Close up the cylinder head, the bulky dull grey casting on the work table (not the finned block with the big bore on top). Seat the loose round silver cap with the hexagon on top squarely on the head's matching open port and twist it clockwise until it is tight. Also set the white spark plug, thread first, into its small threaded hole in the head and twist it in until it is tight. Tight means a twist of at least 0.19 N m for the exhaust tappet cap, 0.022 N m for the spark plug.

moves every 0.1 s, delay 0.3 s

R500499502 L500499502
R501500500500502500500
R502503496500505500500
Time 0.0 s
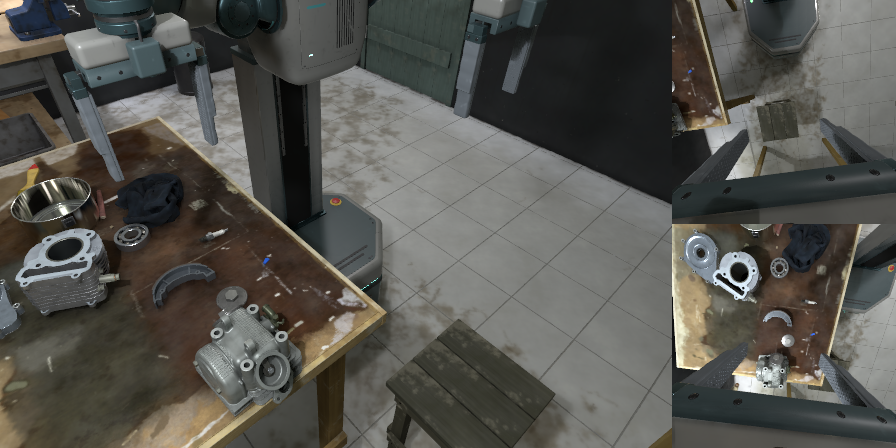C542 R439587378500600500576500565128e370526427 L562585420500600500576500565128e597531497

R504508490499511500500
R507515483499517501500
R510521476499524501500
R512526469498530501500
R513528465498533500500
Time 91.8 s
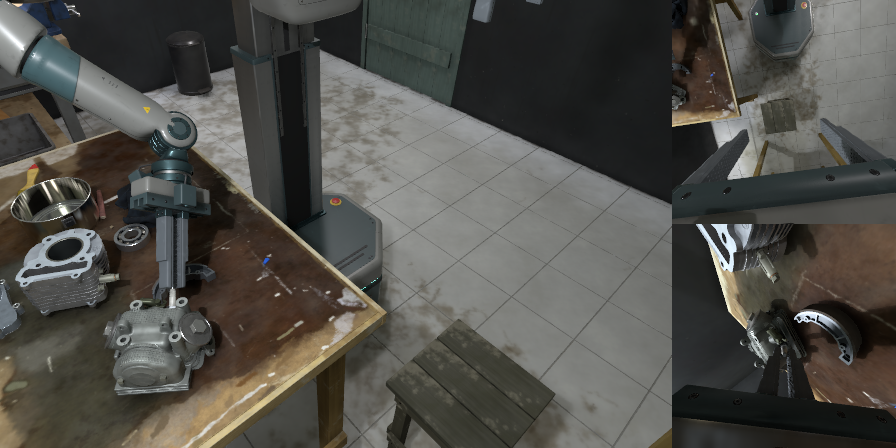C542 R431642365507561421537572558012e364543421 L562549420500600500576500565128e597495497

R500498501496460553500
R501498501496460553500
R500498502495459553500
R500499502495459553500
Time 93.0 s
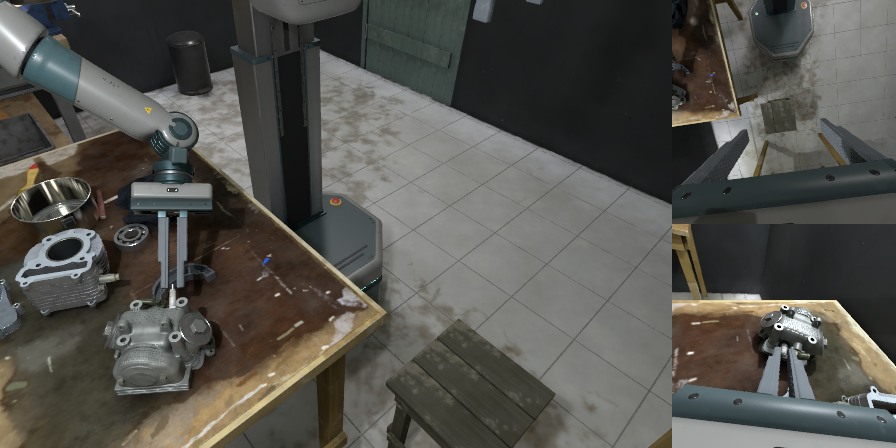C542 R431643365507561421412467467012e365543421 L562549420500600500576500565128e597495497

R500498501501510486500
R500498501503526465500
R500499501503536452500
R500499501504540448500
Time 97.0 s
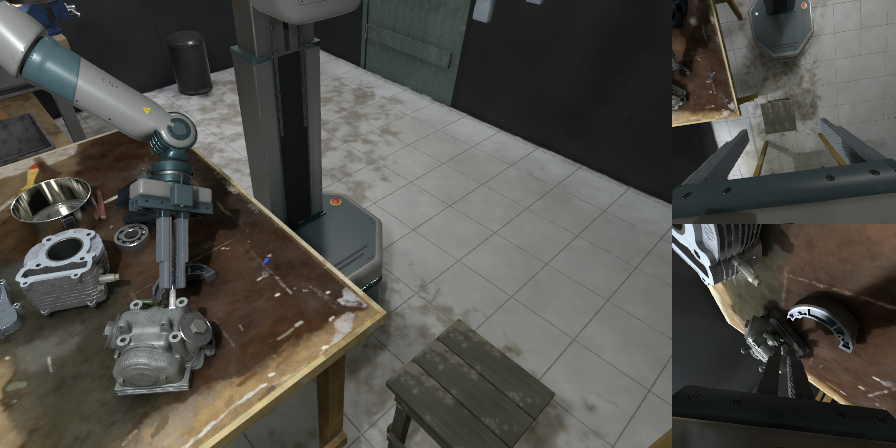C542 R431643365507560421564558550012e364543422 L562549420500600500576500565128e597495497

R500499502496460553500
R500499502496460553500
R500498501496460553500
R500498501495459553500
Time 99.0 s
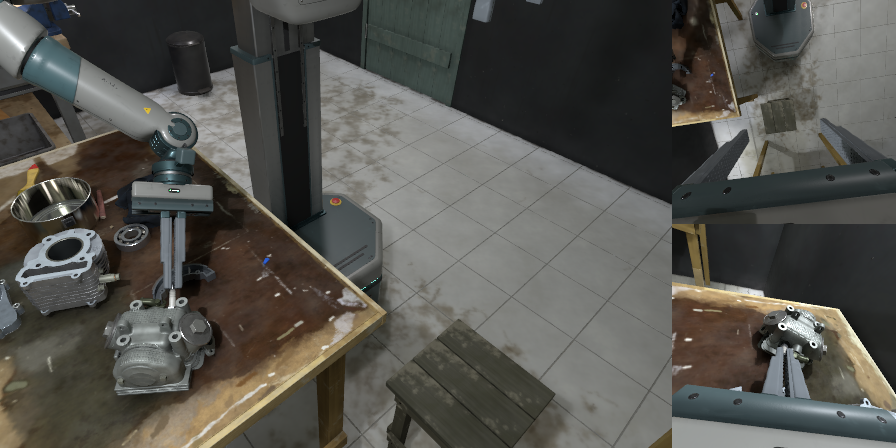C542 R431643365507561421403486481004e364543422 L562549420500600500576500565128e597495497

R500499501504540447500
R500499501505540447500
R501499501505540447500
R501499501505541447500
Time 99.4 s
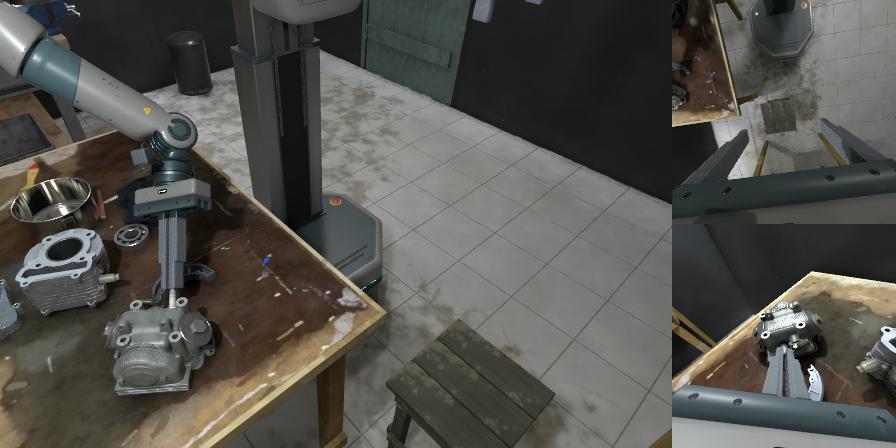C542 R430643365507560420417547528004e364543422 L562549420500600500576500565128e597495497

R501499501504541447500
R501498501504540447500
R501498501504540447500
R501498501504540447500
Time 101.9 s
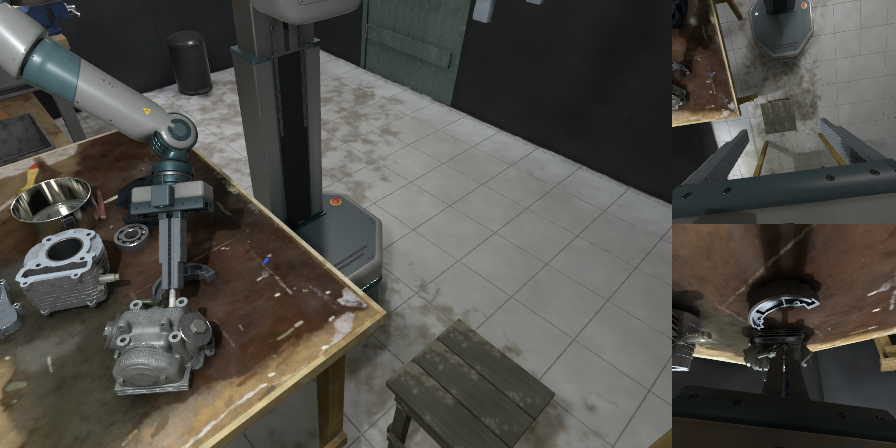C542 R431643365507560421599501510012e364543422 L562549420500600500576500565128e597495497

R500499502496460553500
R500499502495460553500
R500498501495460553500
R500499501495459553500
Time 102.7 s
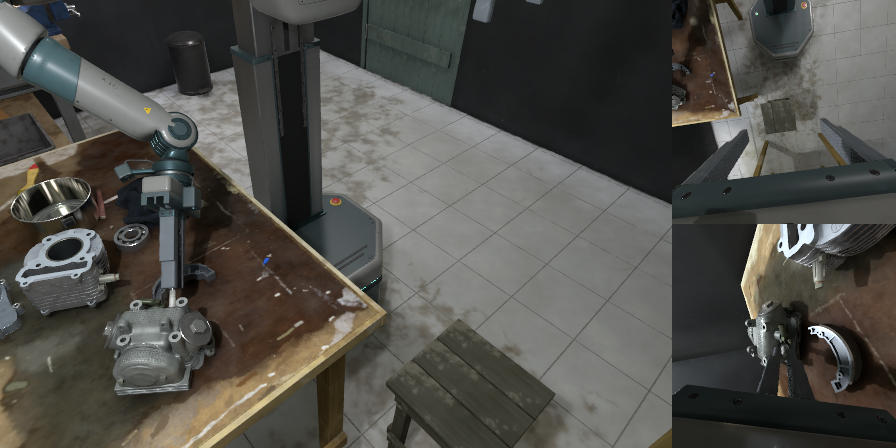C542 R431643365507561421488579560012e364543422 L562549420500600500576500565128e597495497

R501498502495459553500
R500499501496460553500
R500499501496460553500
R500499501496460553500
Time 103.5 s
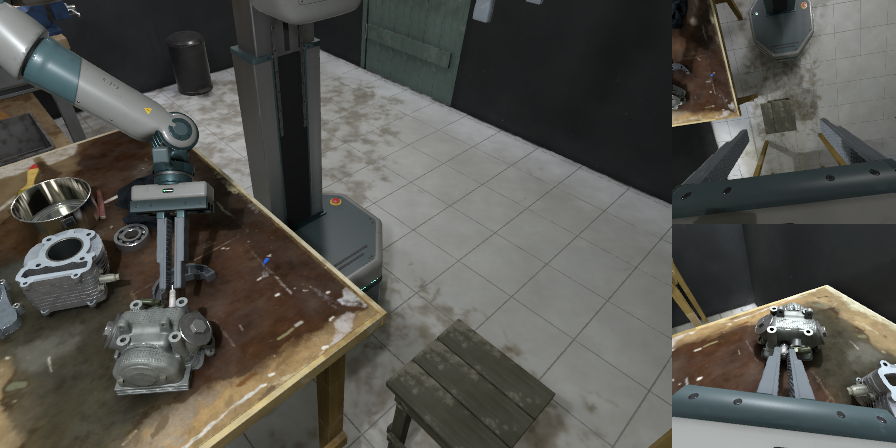C542 R431643365506561421402490484012e364544422 L562549420500600500576500565128e597495497

R500499501498489514500
R500499501501510486500
R500499501503526465500
R500499501504537452500
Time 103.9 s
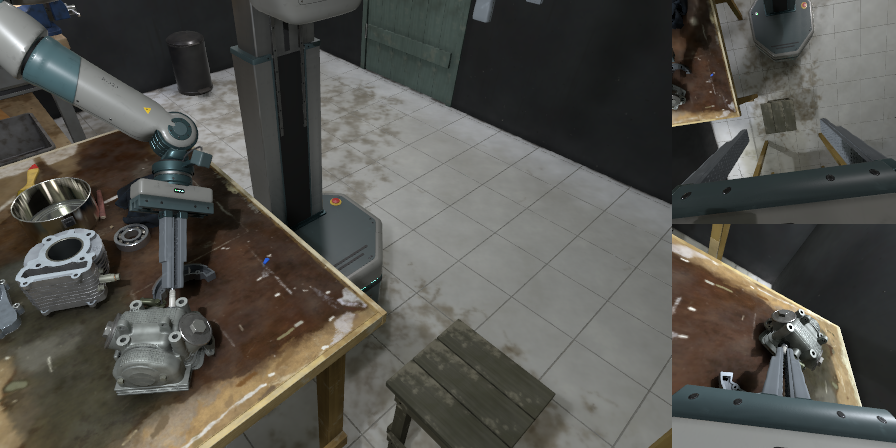C542 R431643365507561421433444451004e364544422 L562549420500600500576500565128e597495497

R500499501504540448500
R500499501504540447500
R500499501504540447500
R500499501505540447500
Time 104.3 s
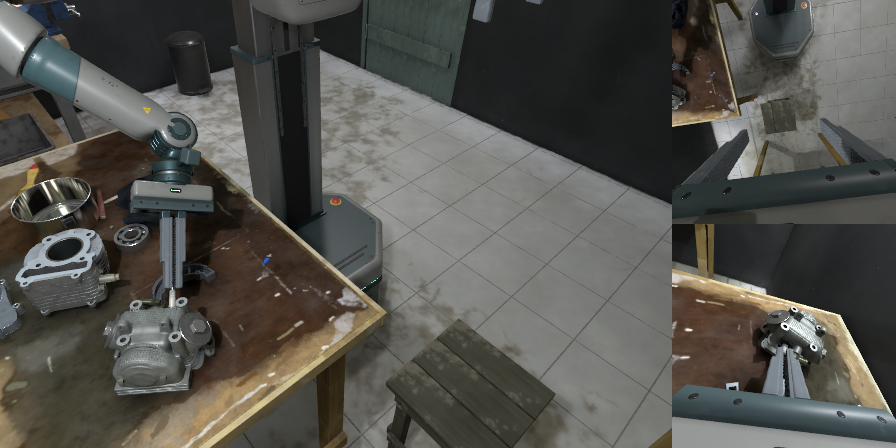C542 R431643365507560421406478475004e364543422 L562549420500600500576500565128e597495497

R500499501505541447500
R501499501505540447500
R501499501504541447500
R501499501504540447500
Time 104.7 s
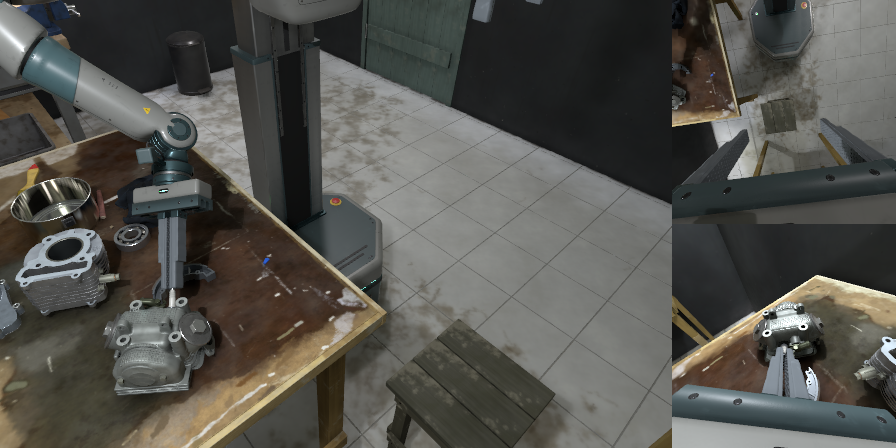C542 R430643365507560421407533517004e364543422 L562549420500600500576500565128e597495497

R501499501504540447500
R501499501504540447500
R501498501504540447500
R501498501505540447500
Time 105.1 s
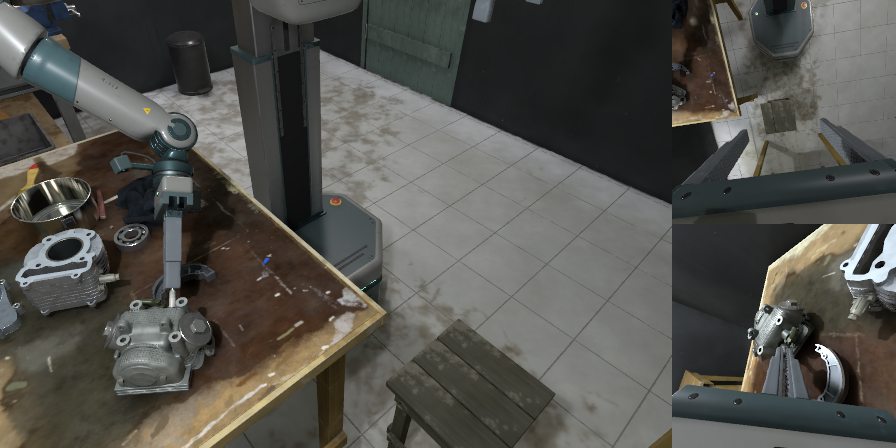C542 R430643365507560421473578557004e364544422 L562549420500600500576500565128e597495497

R501498501505540447500
R501498500504540447500
R501498500504540447500
R501498500504540447500
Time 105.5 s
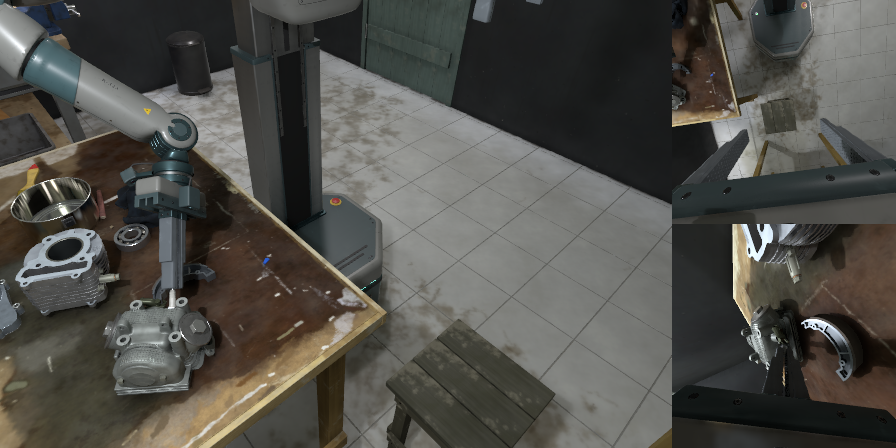C542 R430643365507561421551566555004e364544422 L562549420500600500576500565128e597495497

R500498500504540447500
R500498500504540447500e502499498
R500498500504538450500
R500498500503528464500
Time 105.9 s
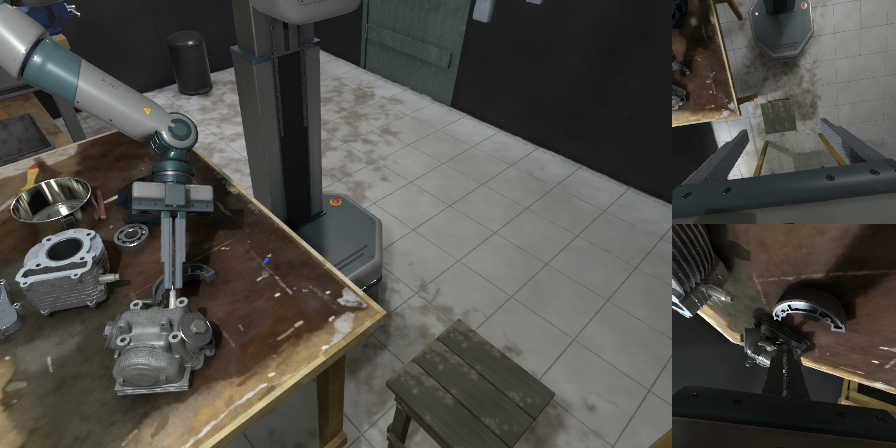C542 R431643365507561421597514519004e364544422 L562549420500600500576500565128e597495497

hold
hold
hold
hold
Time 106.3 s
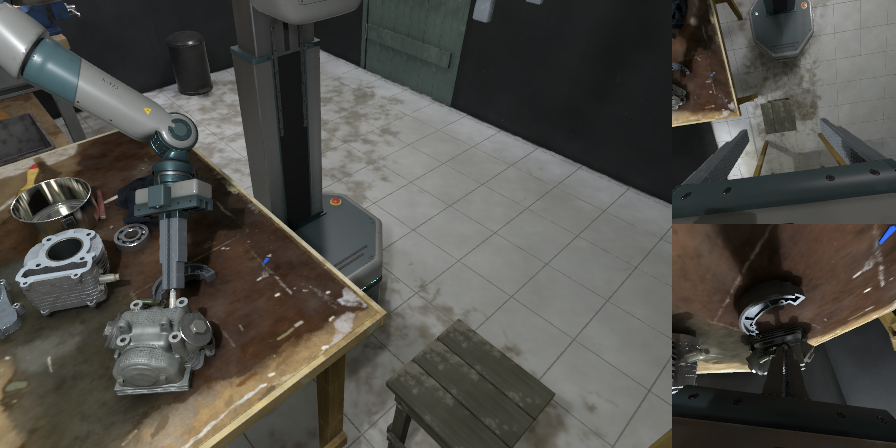C542 R431643365507561421590462479004e364544422 L562549420500600500576500565128e597495497

R499498500499499501510
R499498500499496505508
R499498501498485520500
R500499502497473536500
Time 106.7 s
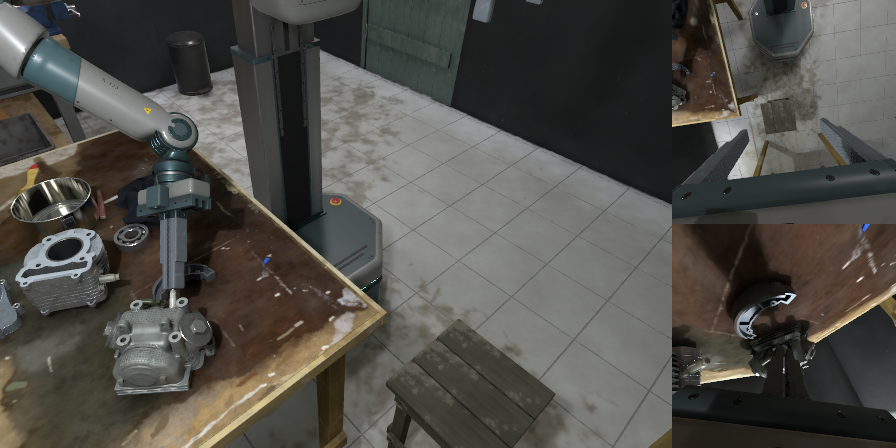C542 R431643365507561421589460477012e364544422 L562549420500600500576500565128e597495497

R500499502496464548500
R500499502495460552500
R500499501495460553500
R500498501495460553500
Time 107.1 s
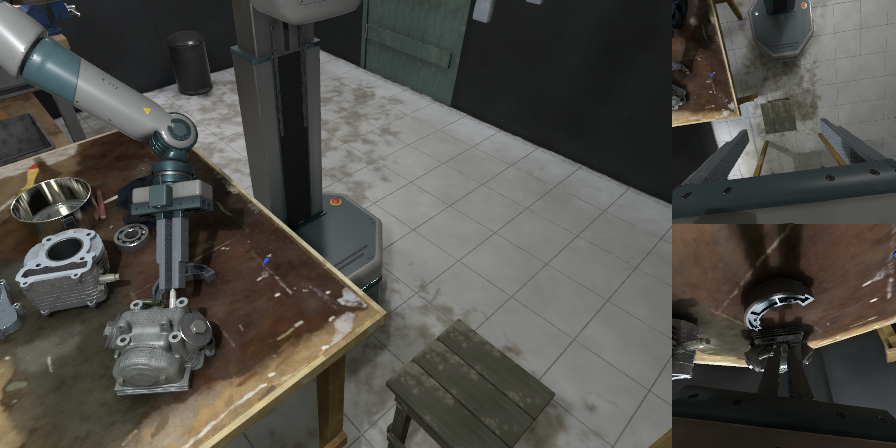C542 R431643365507561421599485498012e364543422 L562549420500600500576500565128e597495497

R500498501496460553500
R500498501496460553500
R500499501496460553500
R500499502495460553500
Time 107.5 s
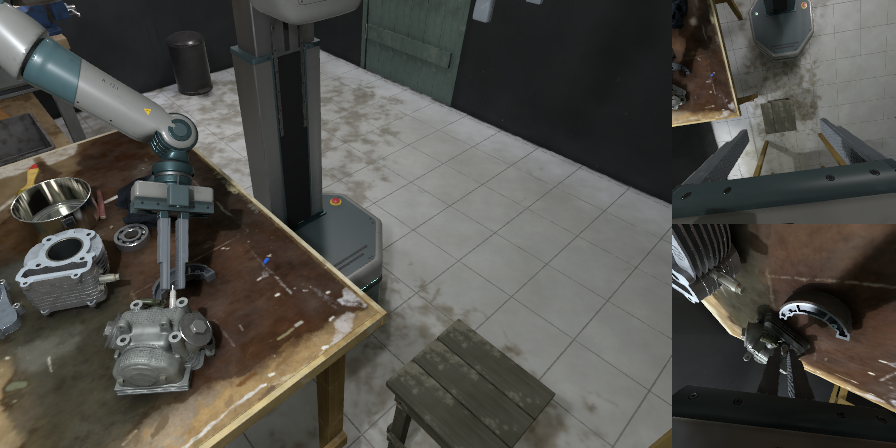C542 R431643365507560421571553546012e364544422 L562549420500600500576500565128e597495497

R500499502495459553500
R500499501495459553500
R500498501496460553500
R500498501496460553500
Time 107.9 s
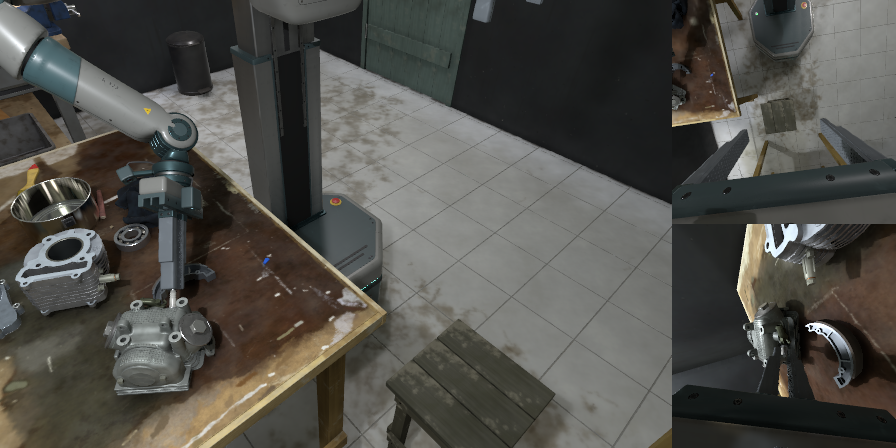C542 R431643365507560421498580560012e364544422 L562549420500600500576500565128e597495497

R500498501496460553500
R500499501495459553500
R500499501495459553500
R500499502495459553500
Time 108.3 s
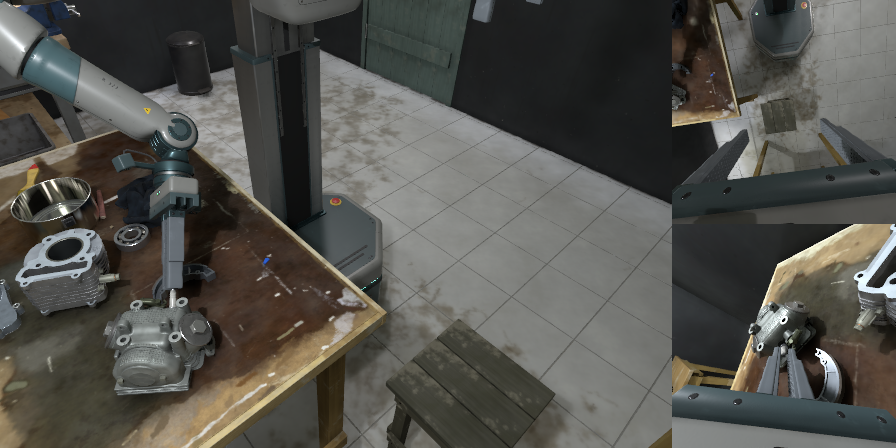C542 R431643365507561421426556537012e364543422 L562549420500600500576500565128e597495497

R500498501495460553500
R500498501496460553500
R501499501496460553500
R501499502496462550488
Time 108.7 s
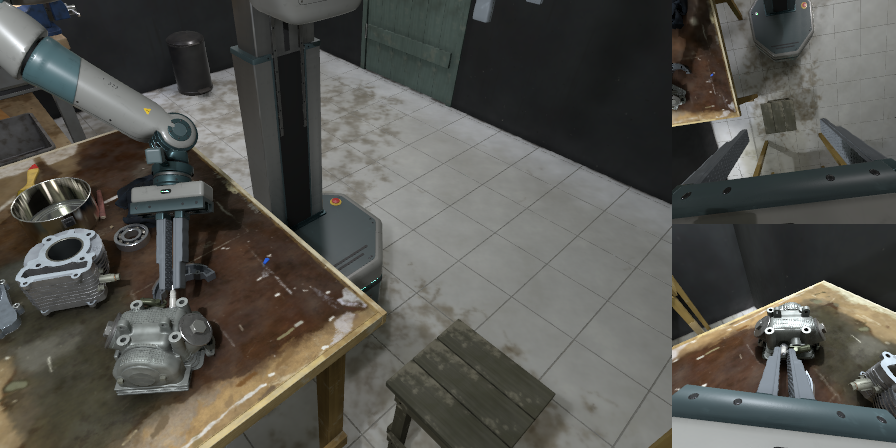C542 R431643365507560421401498490012e364543422 L562549420500600500576500565128e597495497

R500499502497474534500
R500498501499489513500
R500498501501510486500
R500498501503526465500
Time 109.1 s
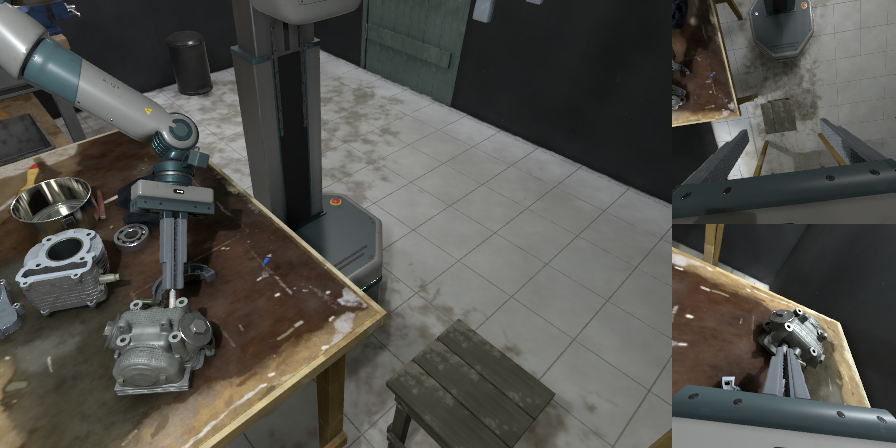C542 R431643365507560421431445452004e365544421 L562549420500600500576500565128e597495497

R500498501504537452500
R500499501504540448500
R500499501504541447500
R500499501504540447500
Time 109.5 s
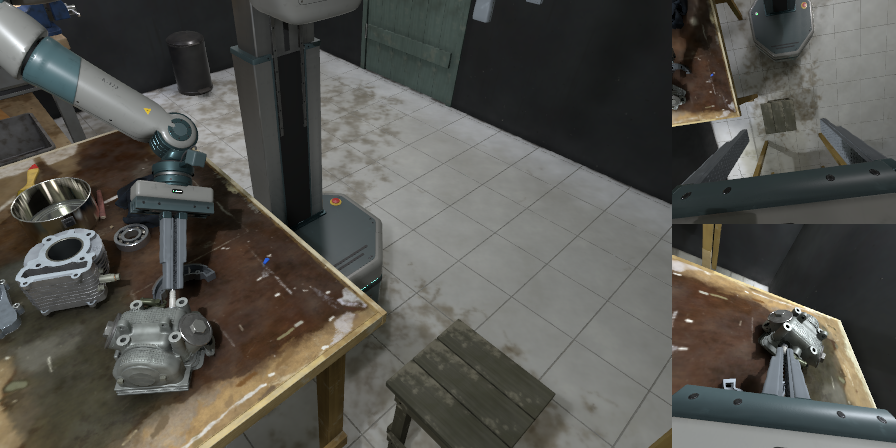C542 R431643365507561421414463464004e364543422 L562549420500600500576500565128e597495497

R500499501504540447500
R500499501504540447500
R500499501505541447500
R500499501505540447500
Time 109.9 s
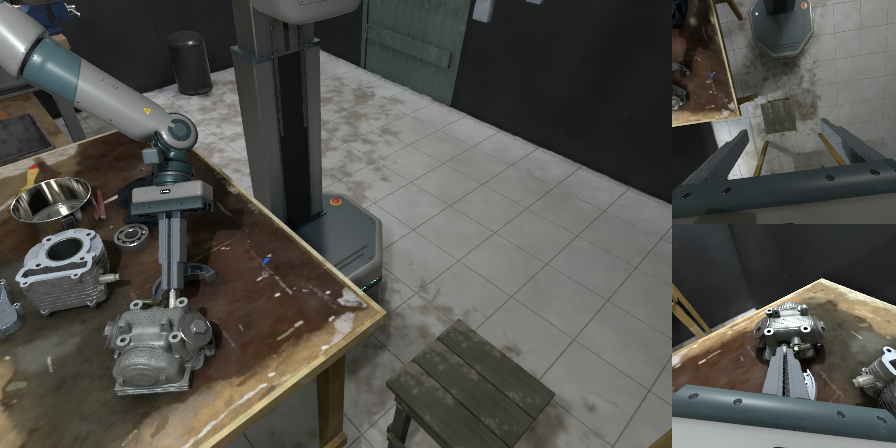C542 R431643365507560421407534517004e364544422 L562549420500600500576500565128e597495497

R500499501505540447500
R500499501504540447500
R500498501505541447500
R500498501505541447500
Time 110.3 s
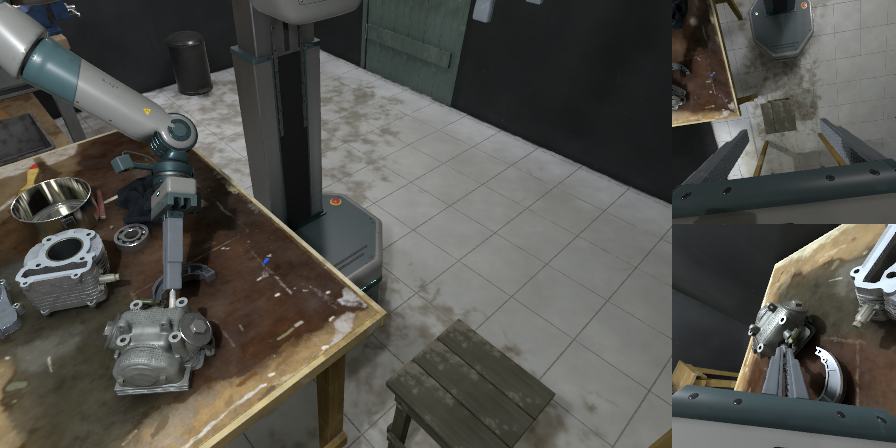C542 R431643365507560421454573551004e364544422 L562549420500600500576500565128e597495497

R500498501505540447500
R500498501504540448500
R500498501504540448500
R500498501504541447500
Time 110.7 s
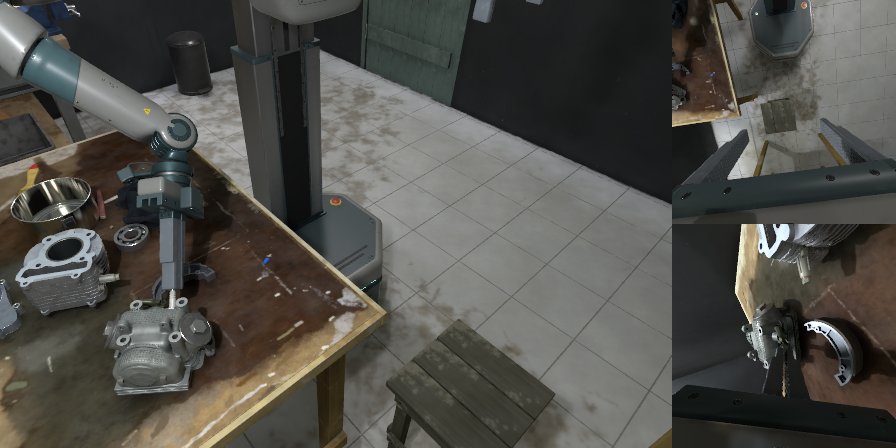C542 R431643365507561421542570558004e364544422 L562549420500600500576500565128e597495497

R500498501504541447500
R500498501504540447500
R500498500504540447500
R500498500504538450500
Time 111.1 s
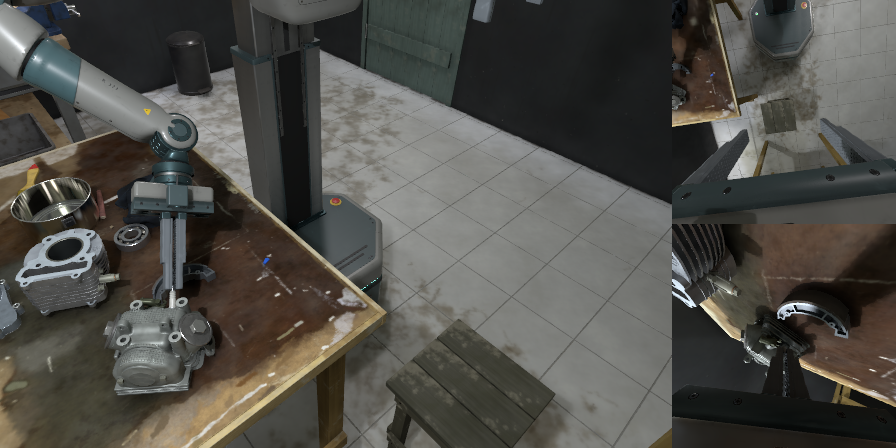C542 R431643365507561421595521524004e364544422 L562549420500600500576500565128e597495497

R500498500503527465500
R500498501501514482500
hold
hold
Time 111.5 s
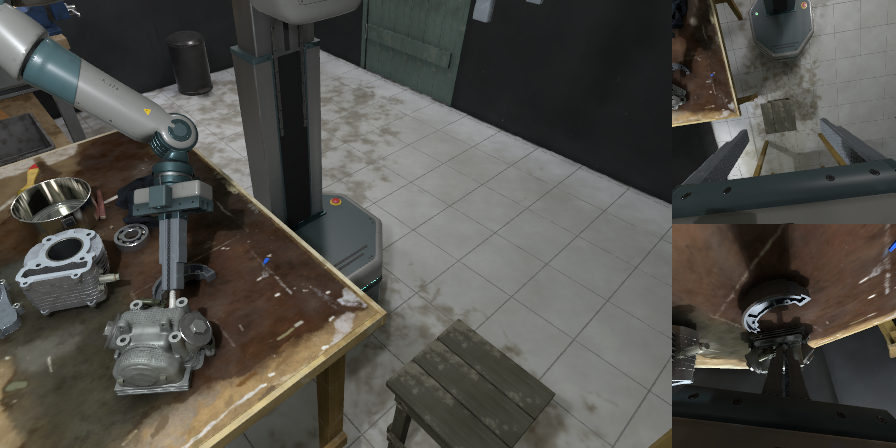C542 R431643365507561421591464481004e364544422 L562549420500600500576500565128e597495497

hold
R500498501499499501510
R500498501499496505508
R500498501498485519500
R500499501497473536500
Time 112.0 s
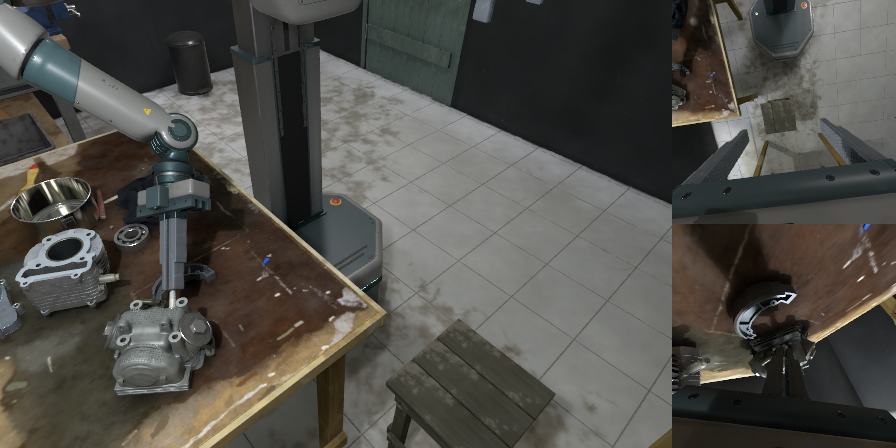C542 R431643365507561421589460477004e364544422 L562549420500600500576500565128e597495497

R500499501496464548500
R500499501495461552500
R500499502495460553500
R500499501496460553500
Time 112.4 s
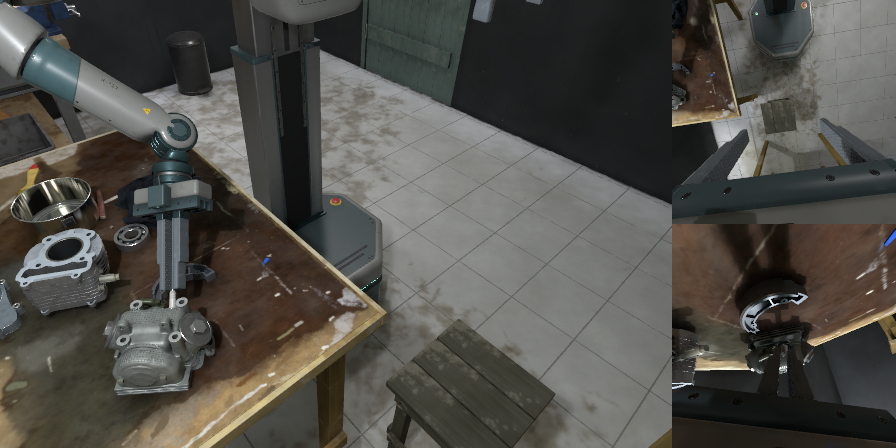C542 R431643365507561421599485498012e364544422 L562549420500600500576500565128e597495497

R500499501496460553500
R500499501496460553500
R500499502495459553500
R500498502495459553500
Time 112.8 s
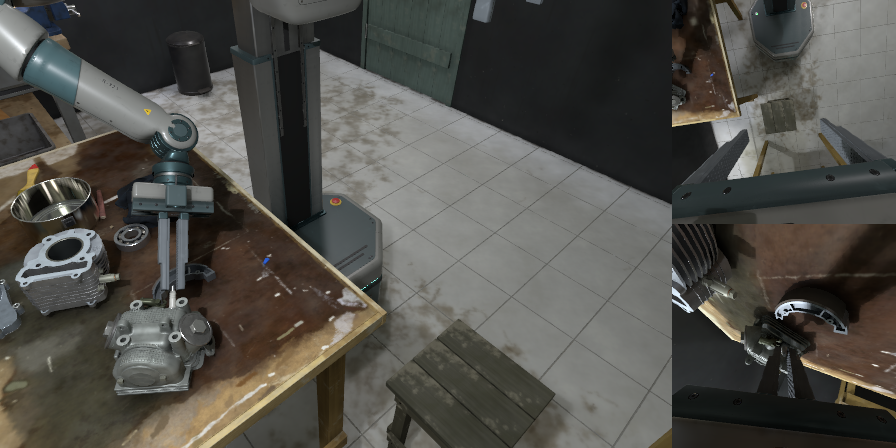C542 R431643365507561421578546542012e364544422 L562549420500600500576500565128e597495497

R500498501495459553500
R500498501496460553500
R500499501496460553500
R500499501495460553500
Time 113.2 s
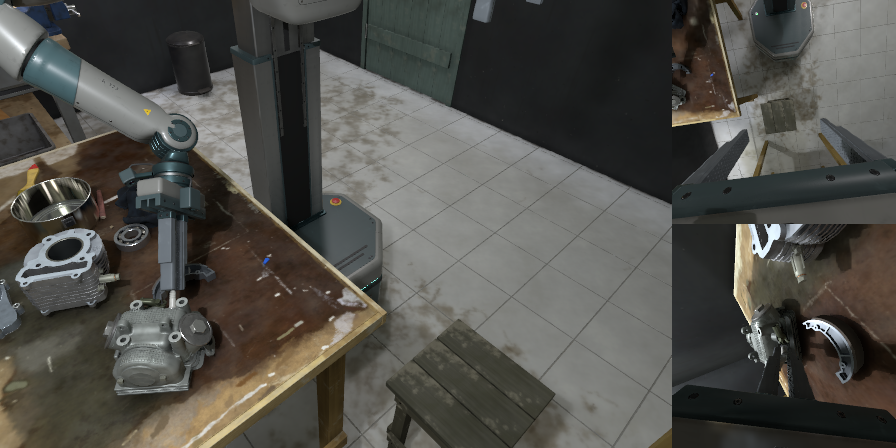C542 R431643365507560421508579561012e364544422 L562549420500600500576500565128e597495497

R500498501495460553500
R500498501495460553500
R500498502496460553500
R500499502496459553500
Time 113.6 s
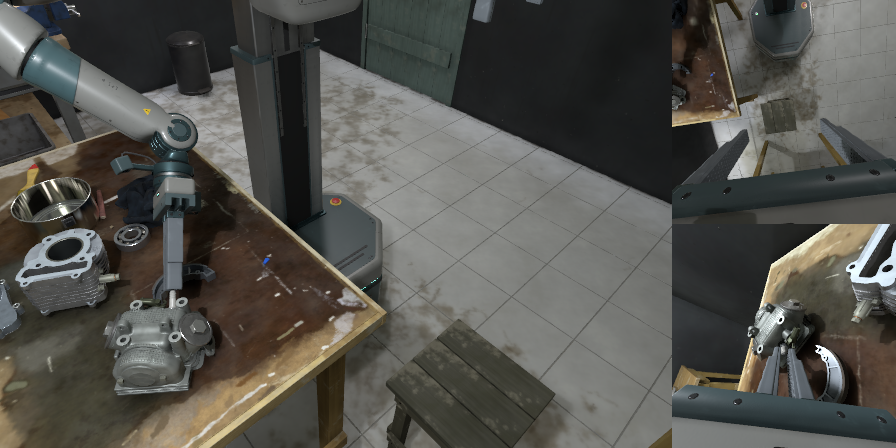C542 R431643365507561421433562541012e364544422 L562549420500600500576500565128e597495497

R500499502496459553500
R500499501495459553500
R500498501495460553500
R500498501496462550487
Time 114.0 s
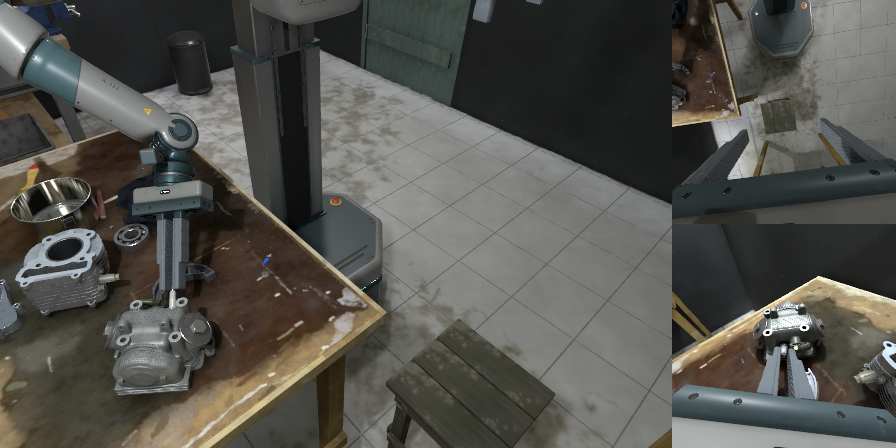C542 R431643365507561421401514503012e364544422 L562549420500600500576500565128e597495497

R500498501497474534500
R500499501499489513500
R500499501501510486500
R500499501503526465500
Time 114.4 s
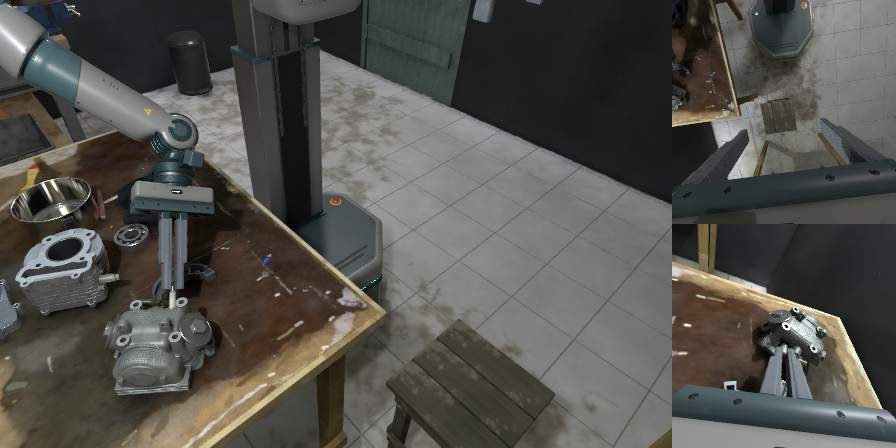C542 R431643365507561421428448454004e364544422 L562549420500600500576500565128e597495497

R500499501504537452500
R500499501504540448500
R500499501504540447500
R500499501504540447500
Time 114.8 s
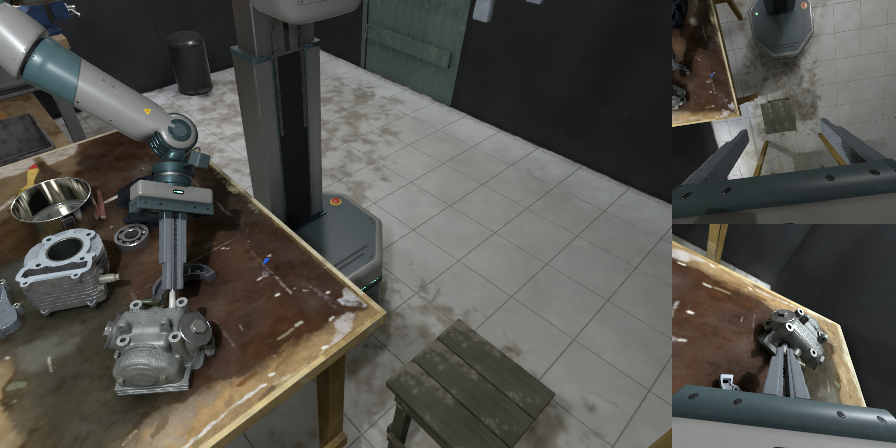C542 R431643365507560421414463464004e364544422 L562549420500600500576500565128e597495497

R500499501505540447500
R500499501505541447500
R500499501505541447500
R500499501504541447500
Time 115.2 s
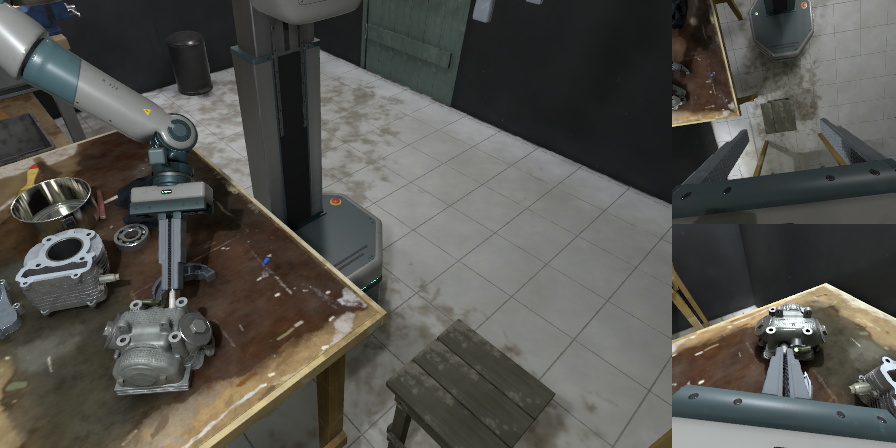C542 R431643365507560420404526511004e364544422 L562549420500600500576500565128e597495497

R500499501504540447500
R501499501504540447500
R501499501505540447500
R501499501505540447500
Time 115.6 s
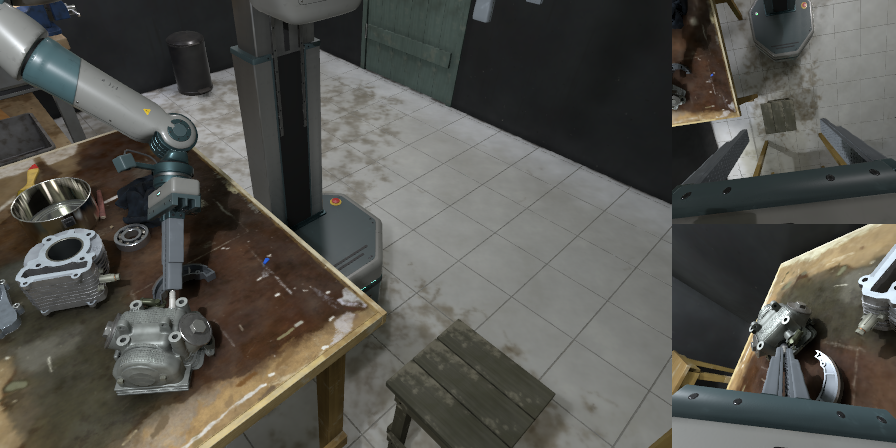C542 R431643365507560421454573551004e364544422 L562549420500600500576500565128e597495497

R501499500505540447500
R500499500504540447500
R500499500504540447500
R500498500504540447500e501498498
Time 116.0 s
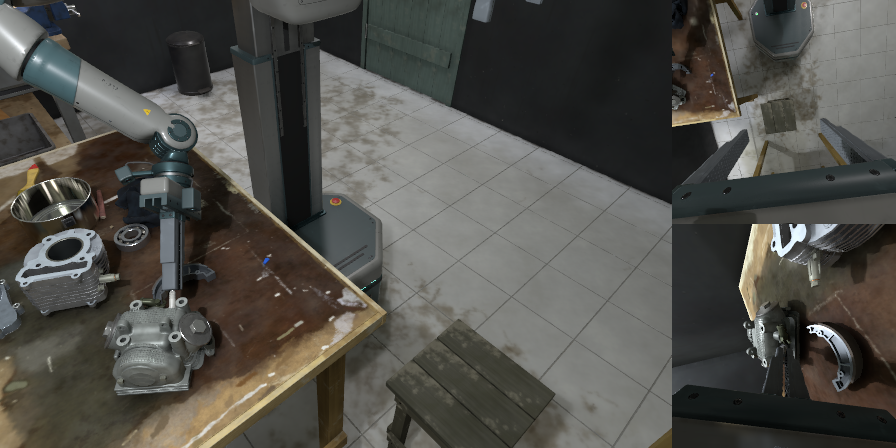C542 R431643365507560421533574559004e364544422 L562549420500600500576500565128e597495497

R500498500505540447500
R500498500505541447500
R500498500505541446500
R500498500504539450500
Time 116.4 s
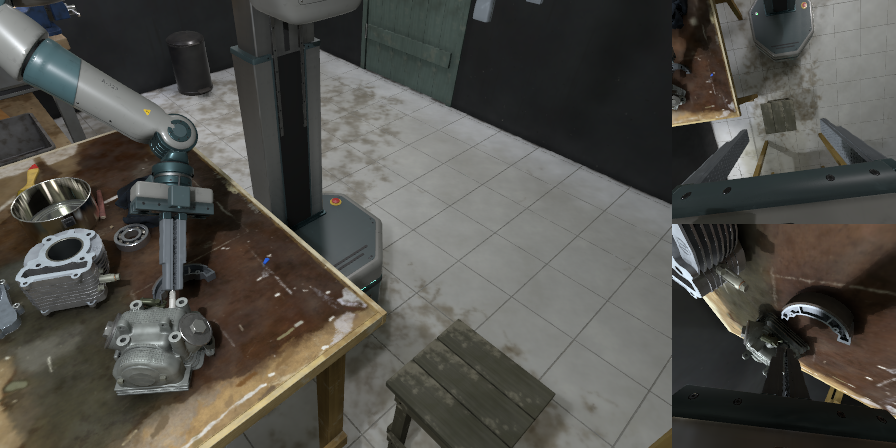C542 R431643365507560420590530531004e364544422 L562549420500600500576500565128e597495497

R500498500502527465500
R500498500501514482500
hold
hold
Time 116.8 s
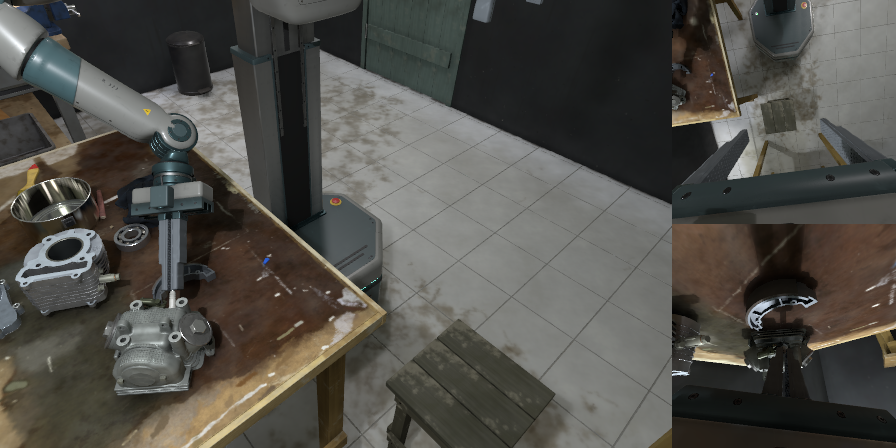C542 R431643365507561421594468484004e364544422 L562549420500600500576500565128e597495497

hold
R500498500499499501510
R500498500499496505508
R500499501498485520500
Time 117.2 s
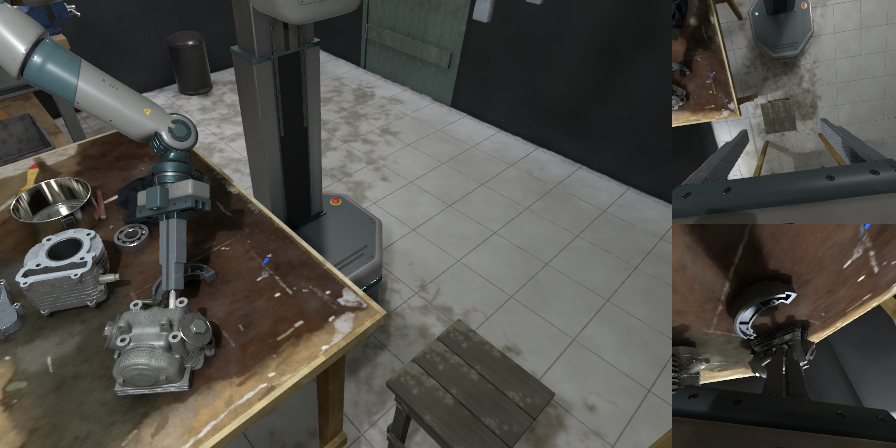C542 R431643365507561421589460477004e364544422 L562549420500600500576500565128e597495497

R500499502497473536500
R500499502496464548500
R500499501496460552500
R500499501496460553500
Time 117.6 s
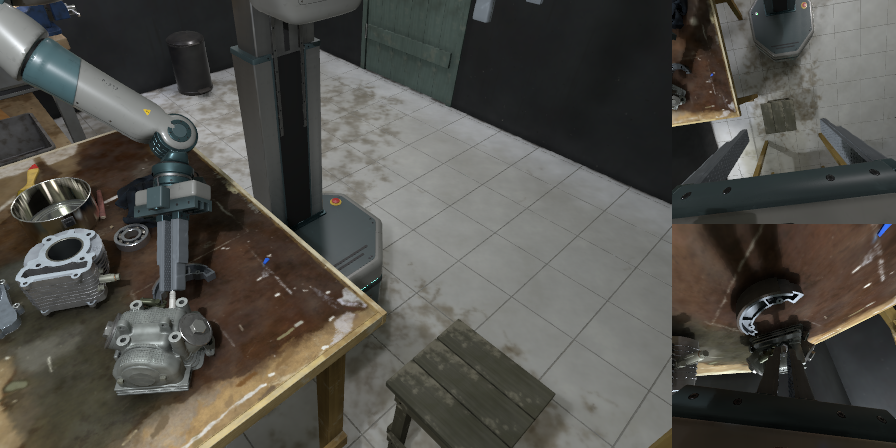C542 R431643365507561421597478492012e364544422 L562549420500600500576500565128e597495497

R500498501495459553500
R500498502495460553500
R500498502495460553500
R500499501496460553500
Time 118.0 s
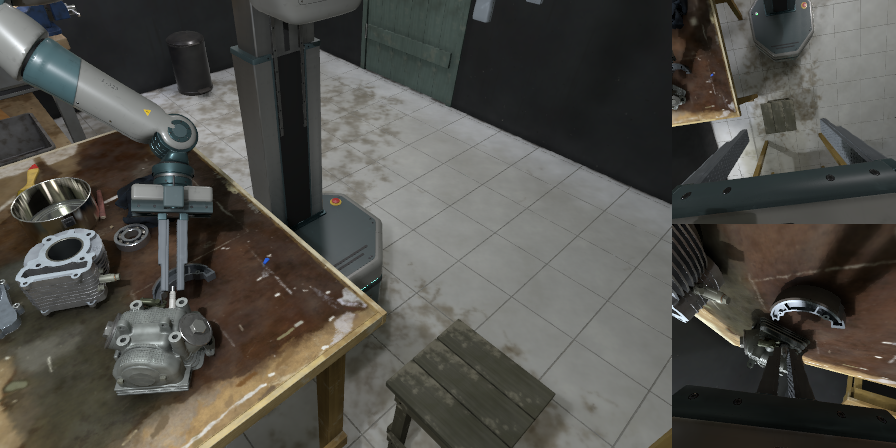C542 R431643365507561421584540538012e364544422 L562549420500600500576500565128e597495497

R500499501496460553500
R500499501496459553500
R500499501495459553500
R500498501495459553500
